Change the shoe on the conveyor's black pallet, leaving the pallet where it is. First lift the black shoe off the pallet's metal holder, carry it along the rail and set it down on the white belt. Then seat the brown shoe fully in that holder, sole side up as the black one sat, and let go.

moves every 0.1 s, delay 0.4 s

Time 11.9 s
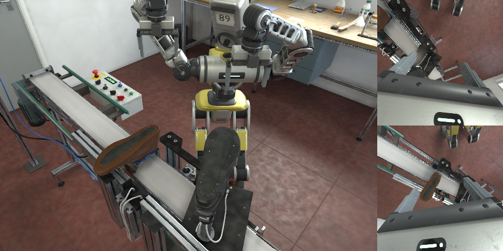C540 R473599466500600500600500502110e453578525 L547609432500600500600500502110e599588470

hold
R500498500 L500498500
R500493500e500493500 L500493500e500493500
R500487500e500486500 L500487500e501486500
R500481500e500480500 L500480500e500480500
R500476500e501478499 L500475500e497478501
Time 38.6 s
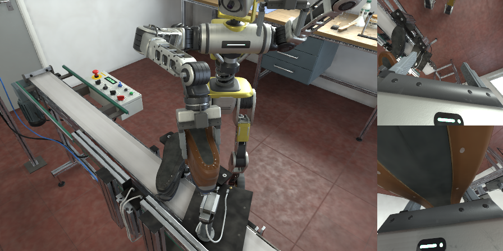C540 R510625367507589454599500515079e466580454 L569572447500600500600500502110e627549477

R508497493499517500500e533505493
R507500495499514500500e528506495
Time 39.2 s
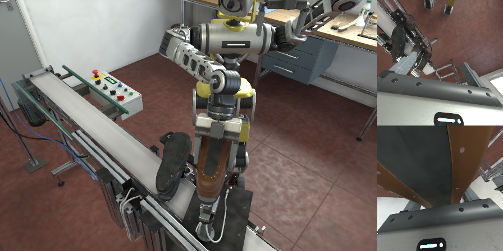C540 R517626359488588455597500474079e488582448 L569572447500600500600500502110e627549477

hold
hold
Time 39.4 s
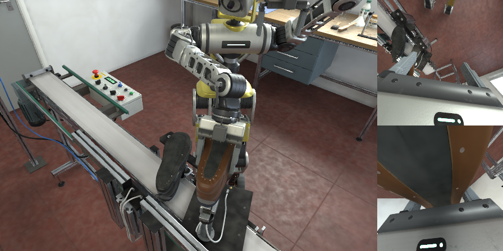C540 R518628358485588456594500467079e493583448 L569572447500600500600500502110e627549477

hold
hold
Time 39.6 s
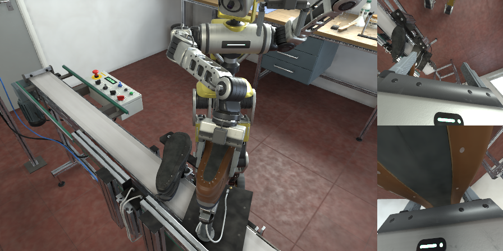C540 R518630358485588456594500467079e494585447 L569572447500600500600500502110e627549477

hold
hold
hold
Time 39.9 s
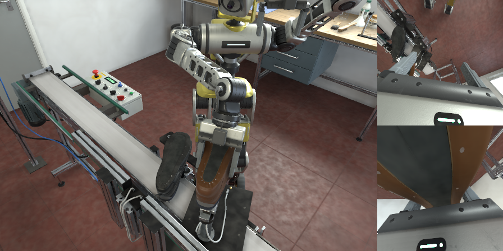C540 R518630358485589456594500467079e494585447 L569572447500600500600500502110e627549477

hold
R501493503
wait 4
R500496502
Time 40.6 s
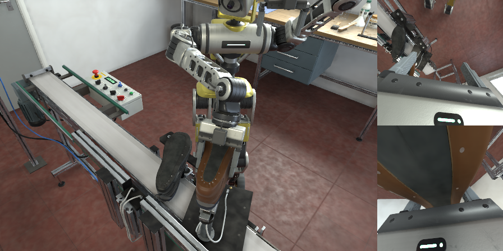C540 R518630358485589456594500467079e494585447 L569572447500600500600500502110e627549477

R500498502499500501500
R500500502
R500501502499500500500
R500500502
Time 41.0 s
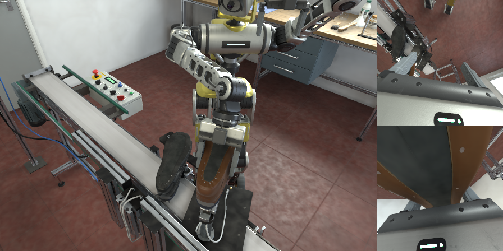C540 R518630358485589456594500467079e494585447 L569572447500600500600500502110e627549477

R501500502
R501499502
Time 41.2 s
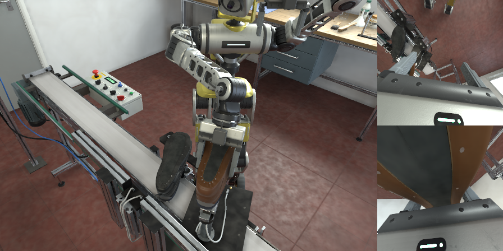C540 R518631358484588456594500467079e493585447 L569572447500600500600500502110e627549477

R502499504
R501499505
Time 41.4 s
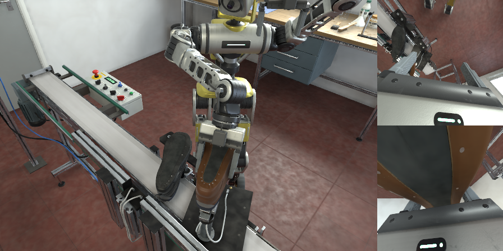C540 R517632358484588455594500467079e492585447 L569572447500600500600500502110e627549477

R501499504
R500499501
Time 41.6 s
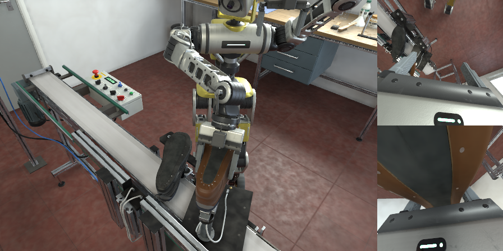C540 R517633358484588455594500467079e492585447 L569572447500600500600500502110e627549477

R500499499502500499500
R500499499503500499500
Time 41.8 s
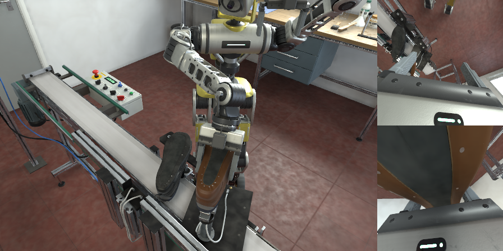C540 R518634359484588455594500467079e492586447 L569572447500600500600500502110e627549477

R500499499502500499500
R500498499
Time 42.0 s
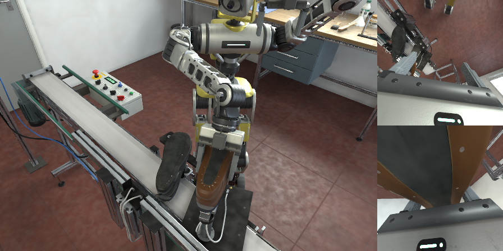C540 R518635359484588455594500467079e491586447 L569572447500600500600500502110e627549477

R500497499500500500500
R500497500
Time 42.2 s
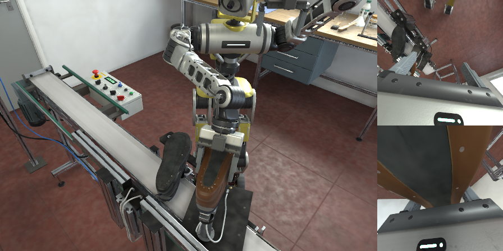C540 R517636359485589456594500467079e492587447 L569572447500600500600500502110e627549477

hold
hold
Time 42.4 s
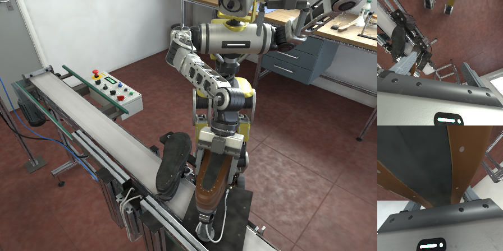C540 R517637358486590458594500467079e494589446 L569572447500600500600500502110e627549477

R500495502
hold
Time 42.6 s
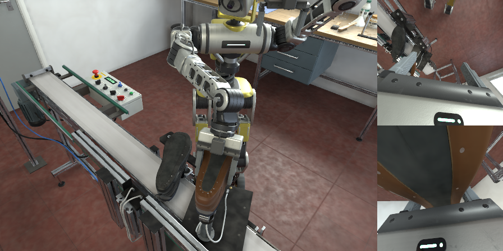C540 R517637357486590458594500467079e495589446 L569572447500600500600500502110e627549477

hold
hold
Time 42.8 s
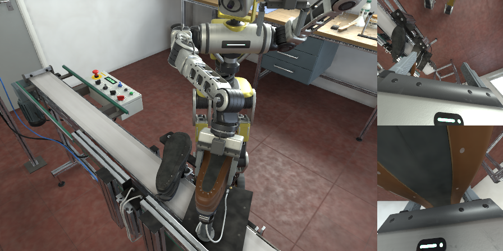C540 R517637357486590458595500467079e495590446 L569572447500600500600500502110e627549477

hold
hold
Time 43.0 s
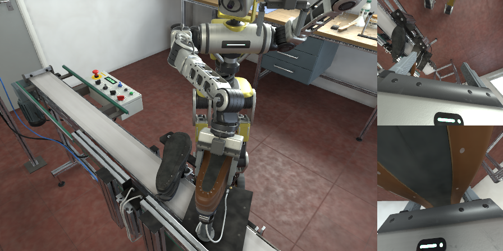C540 R517637357486590458594500467079e495589446 L569572447500600500600500502110e627549477

hold
hold
R500499501500500500531
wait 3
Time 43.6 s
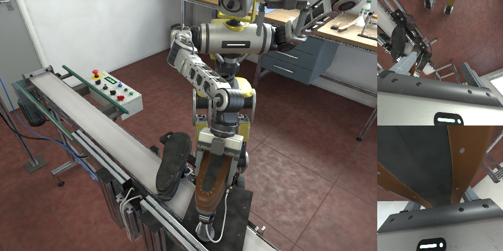C540 R517637357486590458594500467079e495589446 L569572447500600500600500502110e627549477

R501502501
R501493503
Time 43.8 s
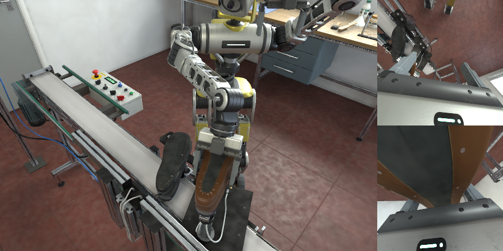C540 R517636357486590458594499467106e495589446 L569572448500600500600500502110e627549477

R501482504
R502467506
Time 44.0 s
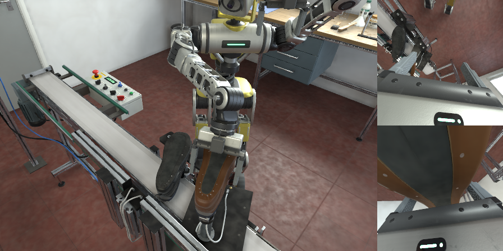C540 R517636358486590458594500467110e495589446 L569572448500600500600500502110e627549477

R504457510
R504456520
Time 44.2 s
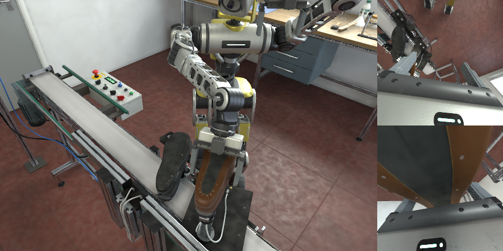C540 R517637358486590458594500467110e495589446 L569572448500600500600500502110e627549477

R502462529e475467513
R500473538
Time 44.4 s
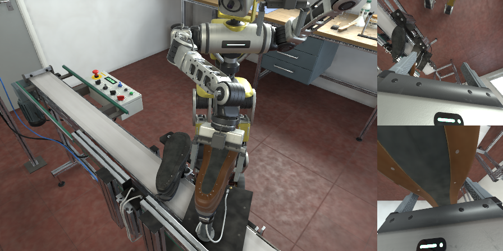C540 R517632359486590458594500467110e495587447 L569572448500600500600500502110e627549477

R500485544
R499494538
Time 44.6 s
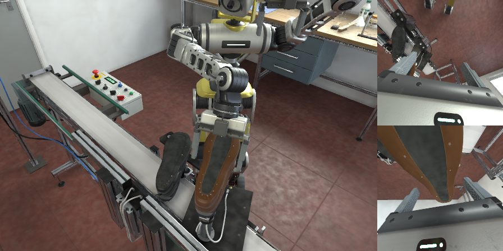C540 R518622361486590458594500467110e495583448 L569572448500600500600500502110e627549477

R499497526
R500499513
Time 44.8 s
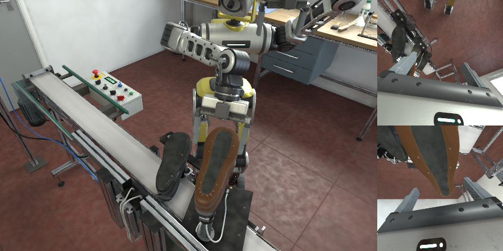C540 R519614368486589458595500467110e489576450 L569572448500600500600500502110e627549477

hold
hold
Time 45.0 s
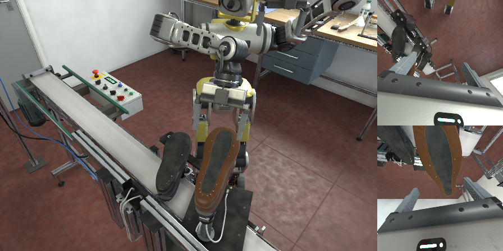C540 R519612378486589458595500467110e481571454 L569572448500600500600500502110e627549477

hold
hold
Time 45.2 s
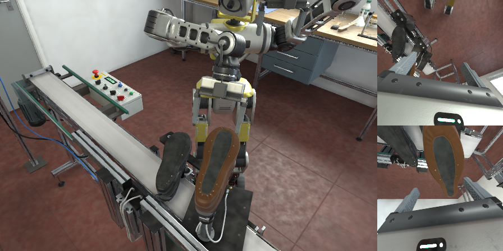C540 R518611382486589458595500467110e476568456 L569572448500600500600500502110e627549477

R500501500
R500502499
hold
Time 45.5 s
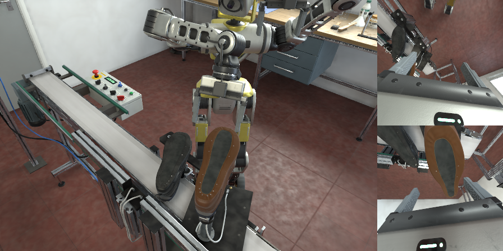C540 R518611382486590458594500467110e476568456 L569572448500600500600500502110e627549477

hold
hold
hold
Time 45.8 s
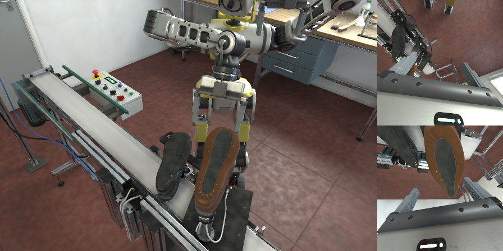C540 R519611382486590458594500467110e476568456 L569572448500600500600500502110e627549477

hold
hold
